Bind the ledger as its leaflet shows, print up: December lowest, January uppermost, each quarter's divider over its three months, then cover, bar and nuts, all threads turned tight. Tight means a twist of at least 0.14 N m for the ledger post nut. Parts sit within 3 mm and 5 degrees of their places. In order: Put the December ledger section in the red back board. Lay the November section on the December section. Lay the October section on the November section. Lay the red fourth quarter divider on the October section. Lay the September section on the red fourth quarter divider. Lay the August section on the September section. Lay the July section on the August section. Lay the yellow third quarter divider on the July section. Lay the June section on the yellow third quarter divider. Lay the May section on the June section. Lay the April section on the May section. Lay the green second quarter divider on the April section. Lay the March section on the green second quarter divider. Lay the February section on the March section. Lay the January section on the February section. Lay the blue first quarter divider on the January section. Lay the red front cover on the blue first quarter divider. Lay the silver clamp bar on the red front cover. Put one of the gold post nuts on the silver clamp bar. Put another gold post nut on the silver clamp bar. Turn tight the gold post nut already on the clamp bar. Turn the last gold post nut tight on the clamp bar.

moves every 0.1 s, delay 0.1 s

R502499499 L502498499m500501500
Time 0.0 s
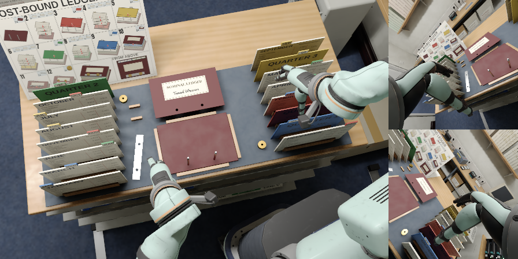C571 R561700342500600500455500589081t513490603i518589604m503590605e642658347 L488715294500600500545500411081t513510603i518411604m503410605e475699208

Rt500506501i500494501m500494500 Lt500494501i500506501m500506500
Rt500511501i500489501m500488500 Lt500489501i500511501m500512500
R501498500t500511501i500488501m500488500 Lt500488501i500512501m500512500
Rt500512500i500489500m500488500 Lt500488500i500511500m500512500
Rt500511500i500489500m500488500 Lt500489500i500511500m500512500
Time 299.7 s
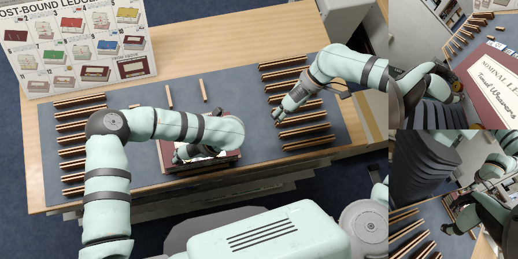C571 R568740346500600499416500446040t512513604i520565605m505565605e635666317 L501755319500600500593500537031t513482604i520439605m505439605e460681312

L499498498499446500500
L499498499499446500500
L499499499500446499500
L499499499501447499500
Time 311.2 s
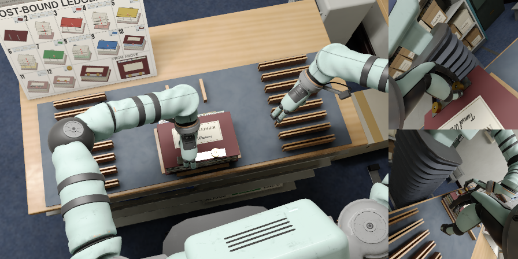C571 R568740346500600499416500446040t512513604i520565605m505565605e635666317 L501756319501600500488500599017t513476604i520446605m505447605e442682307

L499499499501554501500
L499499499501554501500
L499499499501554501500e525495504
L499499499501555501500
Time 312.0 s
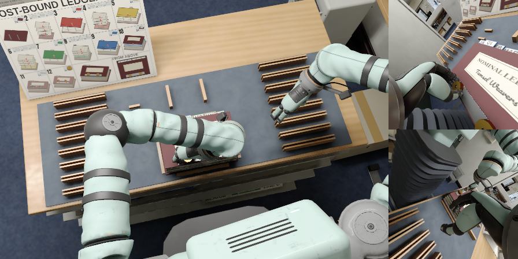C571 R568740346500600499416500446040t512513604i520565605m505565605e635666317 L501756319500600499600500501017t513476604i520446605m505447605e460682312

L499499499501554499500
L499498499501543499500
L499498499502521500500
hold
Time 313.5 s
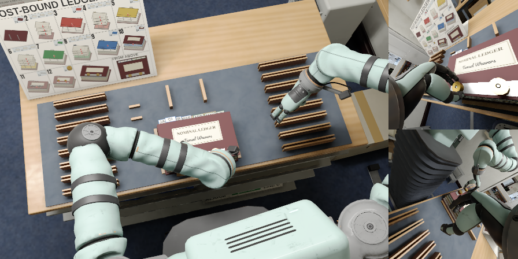C571 R568740346500600499416500446040t512513604i520565605m505565605e635666317 L501755319500600500577500436028t513481604i521441606m505441606e449691309

hold
hold
L499497499
L499497499500490500500
L499498499499468500500e521481508
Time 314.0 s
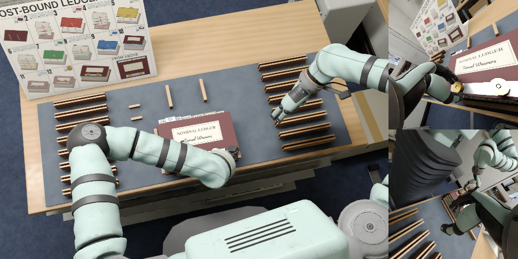C571 R568740346500600500416500446040t512513604i520565605m505565605e635666317 L501755319500600500578500438031t513482604i520439606m505439606e449691309

L500498499500452500500
L501498499500447500500
L500498499500446500500
L499498499500446500500
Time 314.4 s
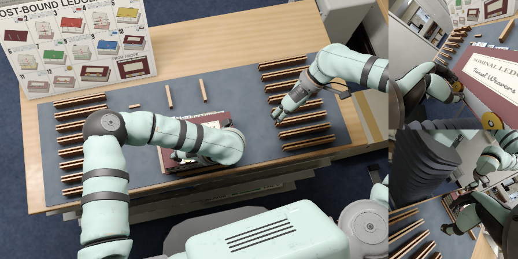C571 R568740346500600499416500446040t512513604i520565605m505565605e635666317 L501755319500600500600500505031t513482604i520439606m506439606e459682312

L499498499500446499500e498497500
L498498498500446499500
L498498498500446500500
L499499499500446500500
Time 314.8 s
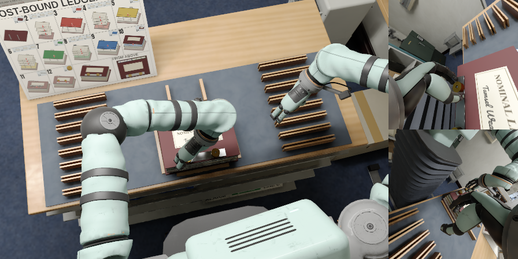C571 R568740346500600500416500446040t512513604i520565605m505565605e635666317 L501755319500600500563500577031t513482604i520439606m506439606e459679312

L499499499500447499500
L499499499500447499500
L499499499500446499500e463502489
L498499499500446499500
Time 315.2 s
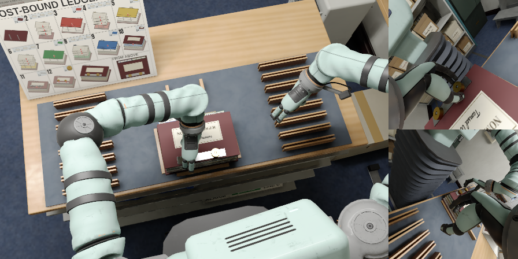C571 R568740346500600499416500446040t512513604i520565605m505565605e635666317 L501755319499600500485500599031t513482604i520439606m506439606e447680309

L498499498500447499500e460498483
L499499498500447499500
L499499498500446499500e465489480
L499499499501446499500
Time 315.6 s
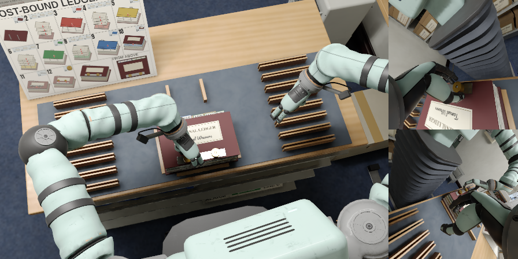C571 R568740346500600499416500446040t512513604i520565605m505565605e635666317 L501755319499600500417499556031t513482604i520439606m506439606e430678302

L499498498501457499500
L500498497500479499500
L500498498500495499500
hold
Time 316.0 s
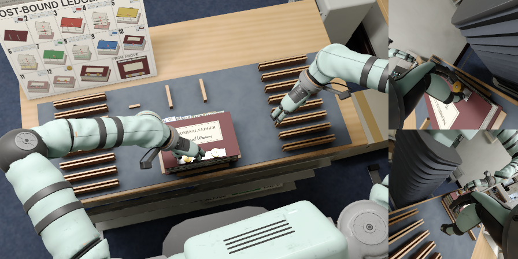C571 R568740346500600500416500446040t512513604i520565605m505565605e635666317 L501755319500600499400500508031t513482604i520439606m506439606e424670298

hold
L499500498t500494500i500506500m500506500e501500501
L499501498e503499502
Li500506500m500506500e500501500
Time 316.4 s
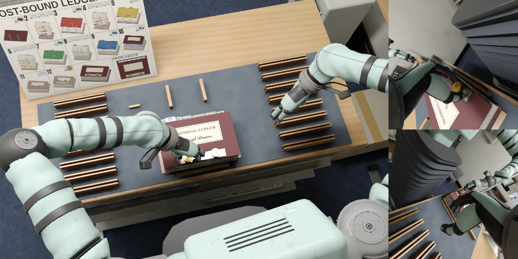C571 R568740346500600499416500446040t512513604i520565605m505565605e635666317 L500756319500600500400500509025t513479605i520442606m506442606e424670297

Lt500496500i500506500m500506500
Lt500500499i500502499m500502499
Lt500493498i499504499m500504498
Lt501487496i499505498m499506497
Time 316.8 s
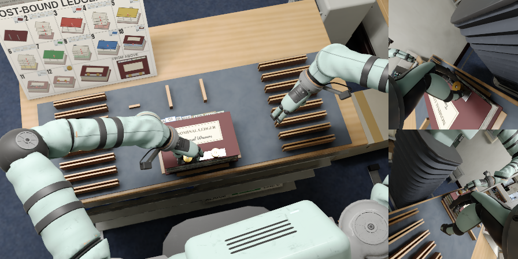C571 R568740346500600499416500446040t512513604i520565605m505565605e635665317 L501755319500600500400500509020t513478604i520446606m506445606e424670297

Lt501484495i499507498m499508497
hold
L500499499500504500500t501485496i499508498m500508497
L500499499500523500500
L500499499501543500500e512526509
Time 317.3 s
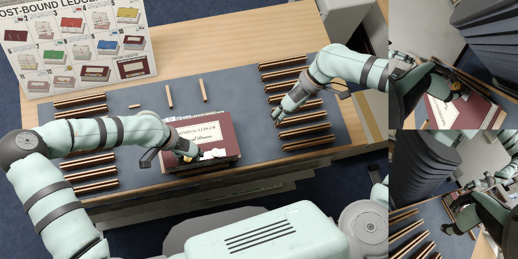C571 R568740346500600500416500446040t512513604i520565605m505565605e635665317 L501756319500600500401500516017t513475604i520446605m505446605e424671297

L500499499500552500500
L500499499500554500500
L500499499500554500500e540507520
L500499498500555501500
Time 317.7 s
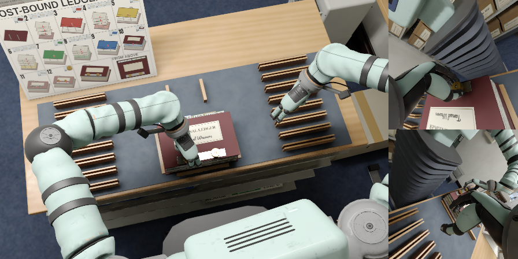C571 R568740346500600500416500446040t512513604i520565605m505565605e635666317 L501756319501600500442500581017t514475604i520446605m505446605e432680303

L500499498501555501500
L500499499500554500500e540498512
L500499498500554500500
L499499498501555501500
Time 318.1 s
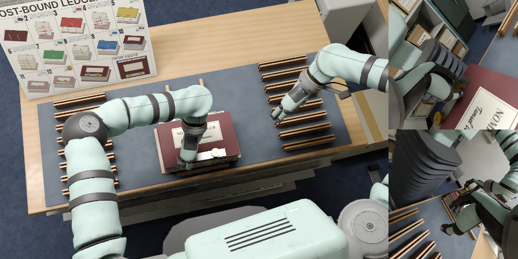C571 R568740346500600499416500446040t512513604i520565605m505565605e635666317 L501756319501600499521500598017t514476604i520447605m505446605e449681310

L499499498501555501500
L499499498501554501500
L499499499501554500500t499485495
L499499499500554500500
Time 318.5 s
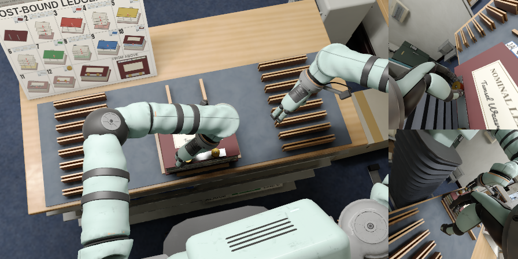C571 R568740346500600499416500446040t512513604i520565605m505565605e635666317 L501756319500600500587500550017t514476604i520447605m505446605e459680312

L499499498500554501500
L499499498501555500500
L499499499501555500500
L499499498501550500500
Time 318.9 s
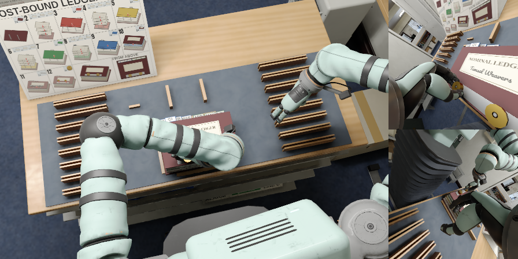C571 R568740346500600499416500446040t512513604i520565605m505565605e635666317 L501756319500600499595500468017t513476604i520447605m505446605e457684311

L499498498501530500500
L499498499501510500500e491512495
L499499499500502500500
hold
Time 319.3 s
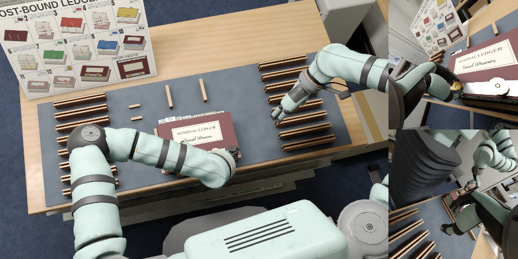C571 R568740346500600500416500446040t512513604i520565605m505565605e635666317 L501756319500600500577500436017t513476604i520447605m505446605e449693308

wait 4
L498498498
hold
hold
Lt499488497i499505498m500505498
Lt499496499i500502499m500502499
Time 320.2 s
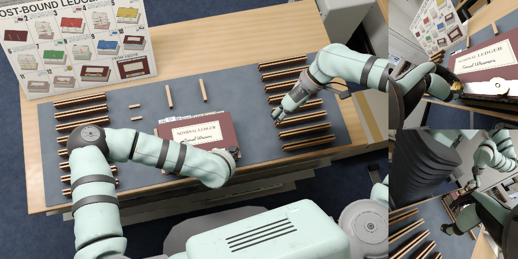C571 R568740346500600499416500446040t512513604i520565605m505565605e635666317 L501756319500600500577500436017t513476604i520447605m505446605e448693308

Lt500501500i500499500m500499500
Lt500501500i500499500m500499500
Lt500501500i500498500m500498500
L499499499t500502500i500497500m500497500
Lt499505500i500493500m500494500
Lt499505500
Lt499503500i500497500
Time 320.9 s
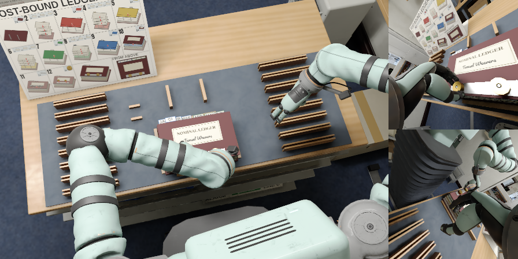C571 R568740346500600500416500446040t512513604i520565605m505565605e635666317 L500756319500600500577500436026t514480605i520442605m505442605e448693308

Lt499500500
hold
L499497498
L499496498500497500500
L499498499500478500500
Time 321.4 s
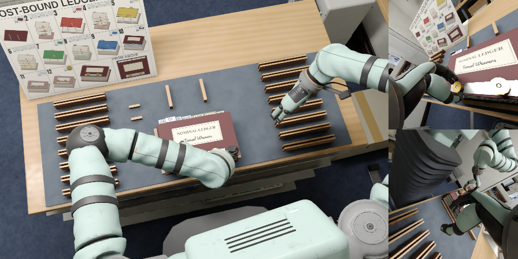C571 R568740346500600499416500446040t512513604i520565605m505565605e635666317 L500755319500600500577500436031t513482605i520439605m505439605e448693308

L500499499500457500500
L500498499500448500500
L500497499500447500500
L499498499500447500500e511490502
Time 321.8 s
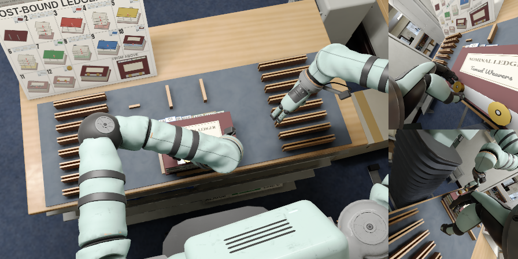C571 R568740346500600500416500446040t512513604i520565605m505565605e635666317 L500755319500600500599500485031t513482605i520439605m505439605e457683312

L498498499500447500500
L498498499500448500500
L499499499500448499500
L499499499500448499500
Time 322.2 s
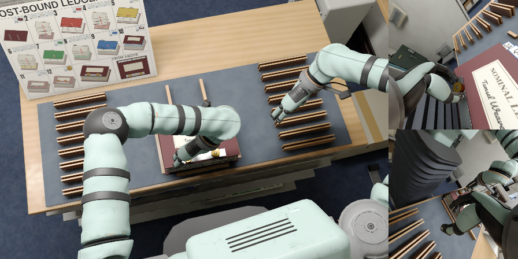C571 R568740346500600500416500446040t512513604i520565605m505565605e635666317 L500755319499600500579500562031t513482605i520439605m505439605e459679312

L499499499500448500500
L499499499500448500500
L499499499500448499500
L498499498500448499500e462501488
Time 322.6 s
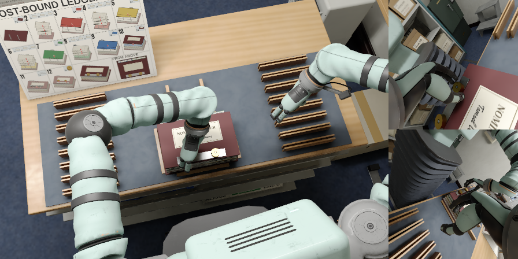C571 R568740346500600499416500446040t512513604i520565605m505565605e635666317 L501755319499600500509500600031t513482605i520439605m505439605e449680310

L498499498500447499500
L499499498500447499500
L499499498500448499500e462493480
L498499498501448499500
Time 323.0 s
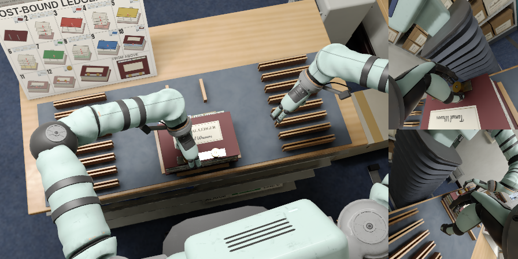C571 R568740346500600499416500446040t512513604i520565605m505565605e635666317 L501755319499600500433499574031t513482605i520439605m505439605e432680303

L499498499501452499500e477478485
L500498498500471498500
L500498498500490499500
hold
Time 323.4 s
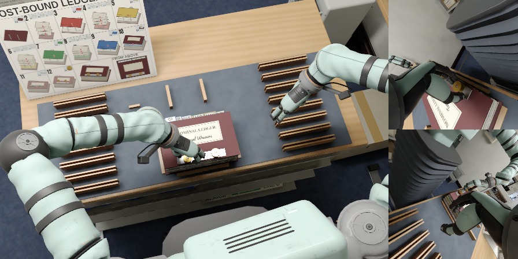C571 R568740346500600500416500446040t512513604i520565605m505565605e635666317 L500755319500600499402500518031t513482605i520439605m505439605e424672298

hold
hold
hold
L499500498t500494500i500505500m500505500
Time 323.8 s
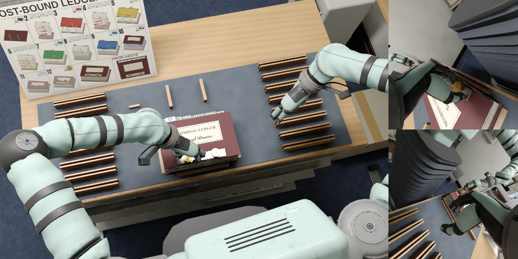C571 R568740346500600499416500446040t512513604i520565605m505565605e635666317 L500755319500600499401500516031t513482605i520439605m505439605e423672297

L499501498
Lt500494500i500505500m500505500
Lt500495500i499505500m500506500
L500499499t500501500m500501500
